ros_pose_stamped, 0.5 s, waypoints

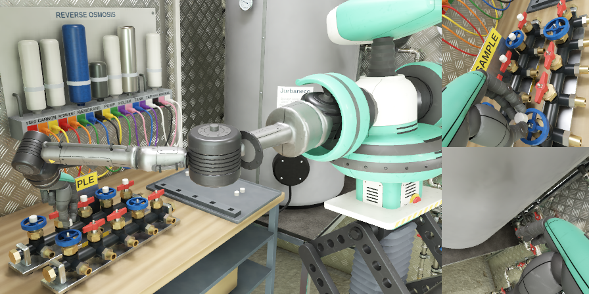R 265 -355 400, -1 0 -100, 88 -48 -1, 96, tips 15 -12 123, 21 106 124, 4 106 125, -13 107 122, -28 104 102. L 309 707 150, 1 -1 -100, -87 50 -1, 9, tips 15 -34 124, 24 -58 125, 6 -58 125, -10 -43 56, -22 -42 51. Base. Camera -539 911 597, 76 -56 -32, -59 -81 1
right_pose: {position: {x: 0.2647, y: -0.3546, z: 0.4002}, orientation: {x: -0.859, y: -0.512, z: 0.004, w: 0.004}}
right_gripper: {position: 0.0960}
right_thumb: {thumb_x: 0.0150, thumb_y: -0.0120, thumb_z: 0.1231}
right_index: {index_x: 0.0211, index_y: 0.1057, index_z: 0.1242}
right_middle: {middle_x: 0.0040, middle_y: 0.1063, middle_z: 0.1253}
right_ring: {ring_x: -0.0125, ring_y: 0.1067, ring_z: 0.1216}
right_little: {little_x: -0.0282, little_y: 0.1044, little_z: 0.1022}
left_pose: {position: {x: 0.3093, y: 0.7069, z: 0.1504}, orientation: {x: -0.500, y: 0.866, z: -0.007, w: 0.001}}
left_gripper: {position: 0.0091}
left_thumb: {thumb_x: 0.0152, thumb_y: -0.0338, thumb_z: 0.1241}
left_index: {index_x: 0.0237, index_y: -0.0578, index_z: 0.1253}
left_middle: {middle_x: 0.0063, middle_y: -0.0578, middle_z: 0.1253}
left_ring: {ring_x: -0.0100, ring_y: -0.0432, ring_z: 0.0558}
left_little: {little_x: -0.0218, little_y: -0.0419, little_z: 0.0510}
base: {forward: 0.0000, left: 0.0000, turn_left: 0.000}

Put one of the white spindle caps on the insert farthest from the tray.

right_pose: {position: {x: 0.2644, y: -0.3548, z: 0.4002}, orientation: {x: -0.859, y: -0.512, z: 0.004, w: 0.004}}
left_pose: {position: {x: 0.3087, y: 0.7102, z: 0.1418}, orientation: {x: -0.501, y: 0.865, z: -0.003, w: 0.001}}
left_gripper: {position: 0.0000}
left_thumb: {thumb_x: 0.0162, thumb_y: -0.0444, thumb_z: 0.1211}
left_index: {index_x: 0.0231, index_y: -0.0520, index_z: 0.1234}
left_middle: {middle_x: 0.0061, middle_y: -0.0531, middle_z: 0.1234}
left_ring: {ring_x: -0.0101, ring_y: -0.0434, ring_z: 0.0556}
left_little: {little_x: -0.0214, little_y: -0.0419, little_z: 0.0511}
base: {forward: 0.0001, left: -0.0002, turn_left: 0.000}
